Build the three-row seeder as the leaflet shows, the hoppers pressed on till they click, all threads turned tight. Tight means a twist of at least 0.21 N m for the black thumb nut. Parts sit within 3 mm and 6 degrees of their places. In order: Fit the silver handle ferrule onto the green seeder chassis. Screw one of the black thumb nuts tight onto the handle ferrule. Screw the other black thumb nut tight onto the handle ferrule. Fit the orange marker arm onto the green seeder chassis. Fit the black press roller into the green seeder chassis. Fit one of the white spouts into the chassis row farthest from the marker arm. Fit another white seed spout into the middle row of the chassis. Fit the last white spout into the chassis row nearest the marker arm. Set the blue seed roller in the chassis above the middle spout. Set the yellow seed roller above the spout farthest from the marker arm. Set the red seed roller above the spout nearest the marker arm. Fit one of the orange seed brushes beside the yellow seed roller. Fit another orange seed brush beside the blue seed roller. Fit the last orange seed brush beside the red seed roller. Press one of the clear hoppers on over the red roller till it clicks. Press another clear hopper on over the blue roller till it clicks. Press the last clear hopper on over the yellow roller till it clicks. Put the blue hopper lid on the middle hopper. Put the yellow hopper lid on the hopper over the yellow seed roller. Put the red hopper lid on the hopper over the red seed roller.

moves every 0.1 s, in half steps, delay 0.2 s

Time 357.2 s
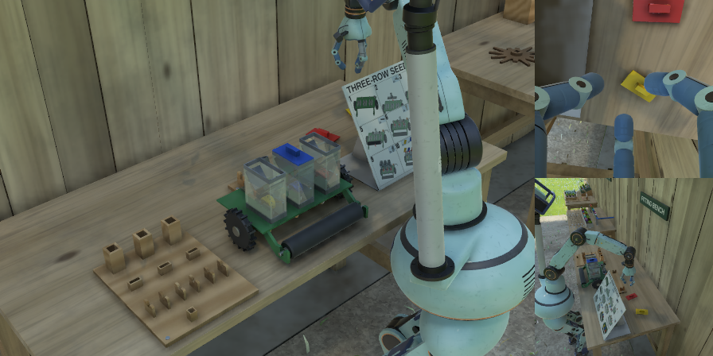C533 R556712716499600499461500592040t500472646i524514647m476514647e572626634

R529610580503506500500
R529610577503506500500
R527604571502506499500
R521584558
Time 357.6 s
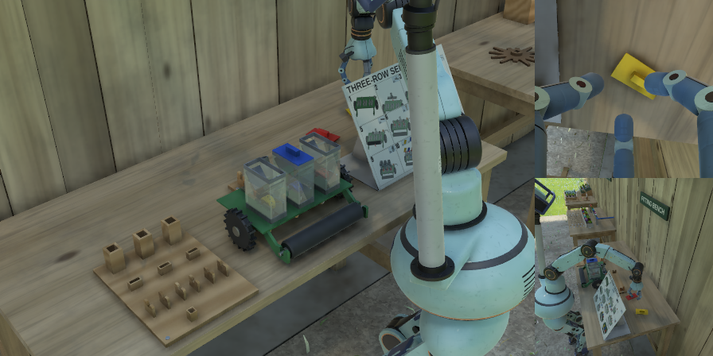C533 R563735733500600499466501594040t500472646i524514647m476514647e574646652

R513558538503502500500
R505528516
hold
R499500498500500500500
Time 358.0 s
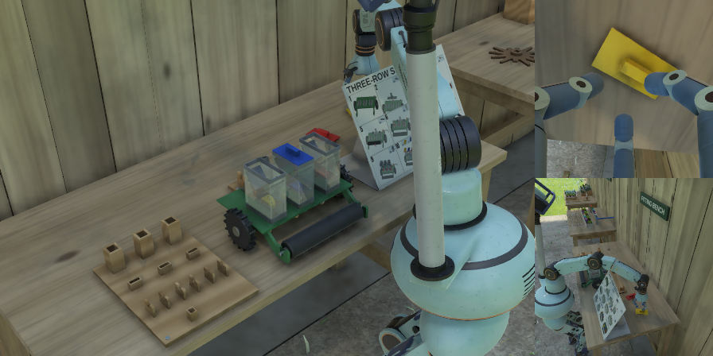C533 R567748742500600500468500595040t500472646i524514647m476514647e576660660

hold
hold
R493526498500502500500
R488552495500506500500
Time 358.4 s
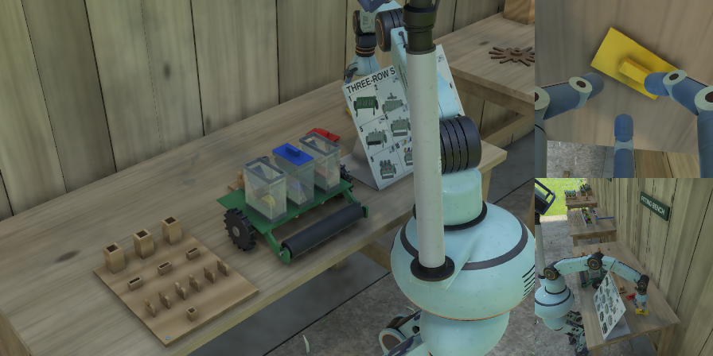C533 R567749742500600500468500595040t500472646i524514647m476514647e575660660

R492558496
R497550500
R500530500
hold
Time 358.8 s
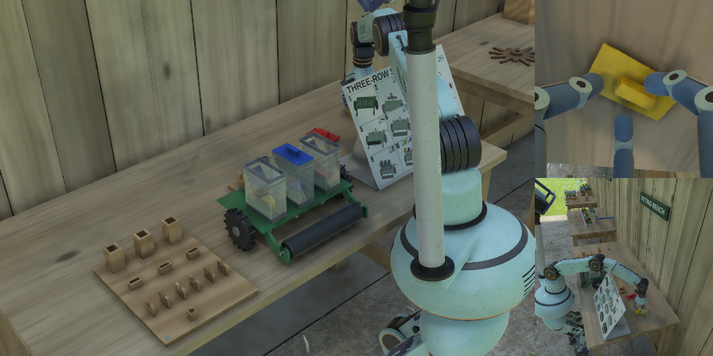C533 R565759741500600500470500595040t500472646i524514647m476514647e574666661

hold
Rt500506500i495497500m505497500
Rt500512500i489494500m511494500
Rt500512500i489494500m511494500
Rt500511500i489493500m511494500
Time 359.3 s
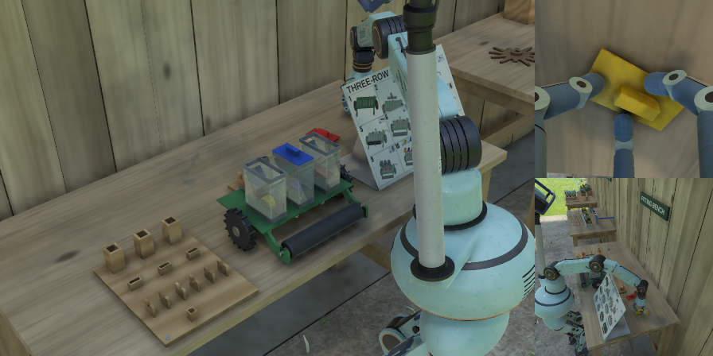C533 R565760741500600500470500595030t500478647i520512647m480512647e574666661

Rt500503499i495497498m505497498
Rt500506497i491495495m509495495
Rt500509494i487493491m513492491
Rt500510495m513493492
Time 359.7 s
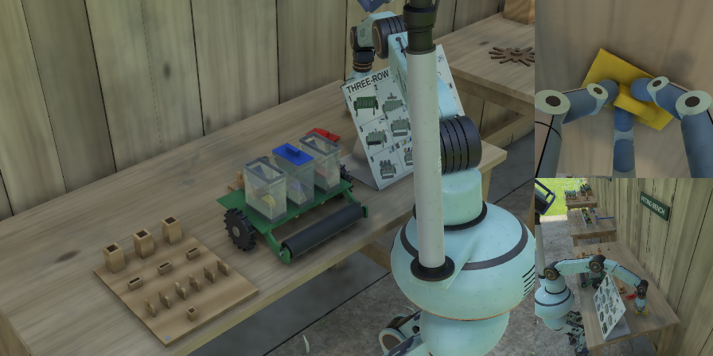C533 R565760741500600500470500595014t500486646i513507647m487507647e574666661

hold
hold
R499472498t500508496
R495442491
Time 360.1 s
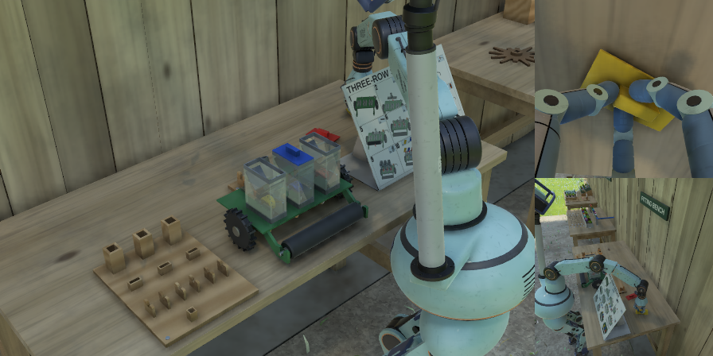C533 R565760741500600500470500595012t500487645i513507646m488507646e574666661

R485416466500498500500
R472400440500494500500
R466394427500494500500
R464394424500494500500
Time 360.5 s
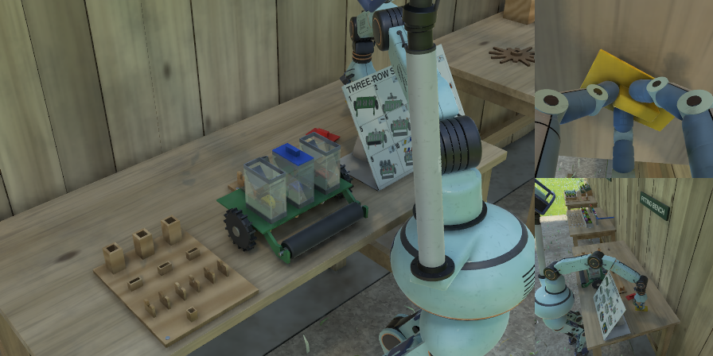C533 R563746736500600500469500595012t500487645i513507646m488507646e572650654

R462394422499494498500
R464394421499494498500
R462396422497494500500
R462396422497494500500
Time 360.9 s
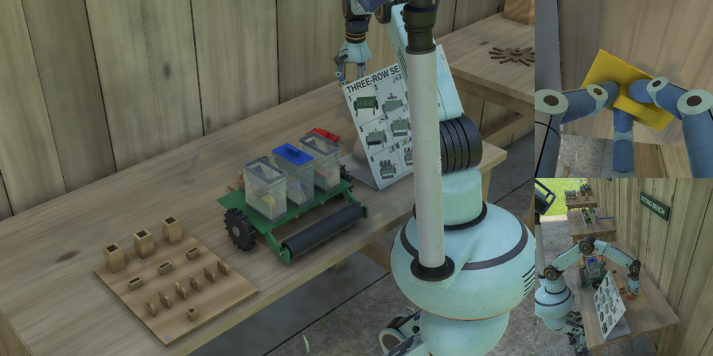C533 R554720717500600501464499593012t500487645i513507646m488507646e570629636

R461394421498494501500
R461398418498494501500
R458416410499494498500
R450438398499492498500
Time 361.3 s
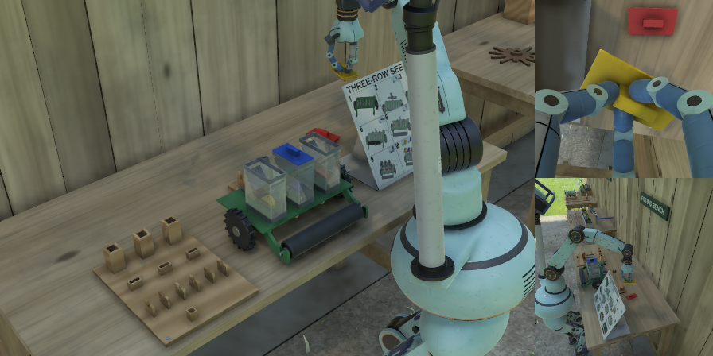C533 R546700702500600501460499592012t500487645i513507646m488507646e570615618

R445464385498492501500
R441486378498490501500
R441500375497490500500
R441508378497492500500
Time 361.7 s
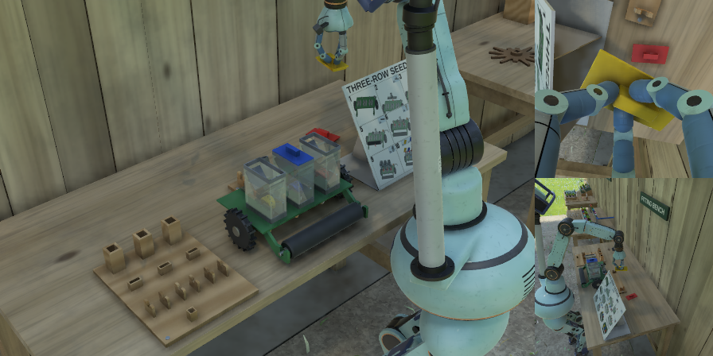C533 R536689679500600502455498589012t500487645i513507646m488507646e572607599

R441514378498492501500
R443518376498490501500
R441518375498490501500
R441518375498490501500
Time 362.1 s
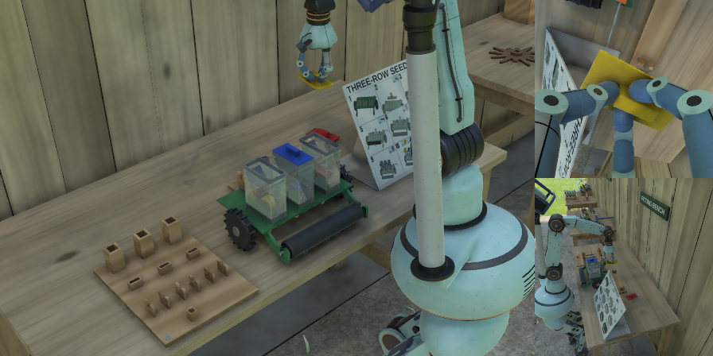C533 R523691652500600502449498586012t500487645i513507646m488507646e576604586

R441518375498490501500
R440520376498490501500i488495494m513495493
R440520376497492500500
R441520375496492501500
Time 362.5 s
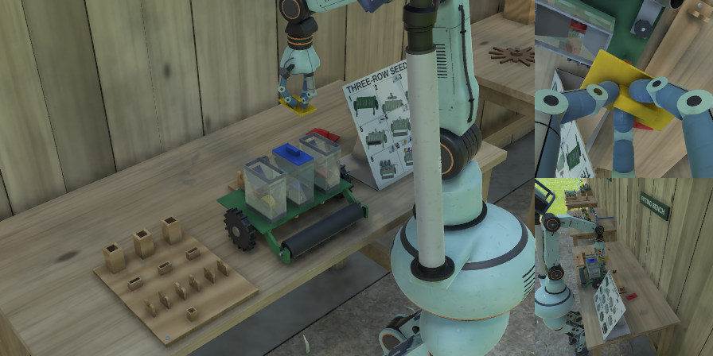C533 R509696622500600503442498581012t500487645i513507646m488507646e580603582

R442526379497490503500
R444534381498490501500
R457542406498494501500
R470546434498496501500
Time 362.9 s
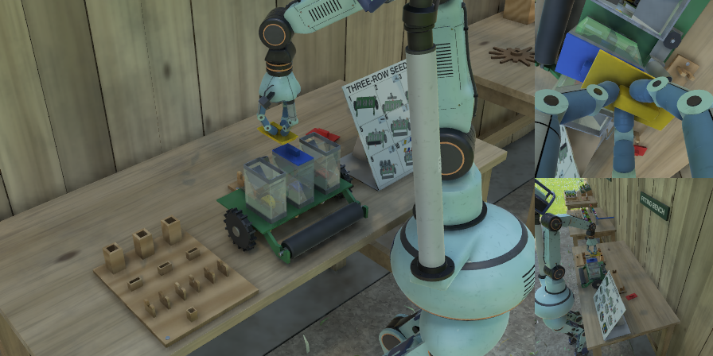C533 R498700599500600503437498578012t500487645i513507646m488507646e575603583

R483530467
R494510489
hold
hold
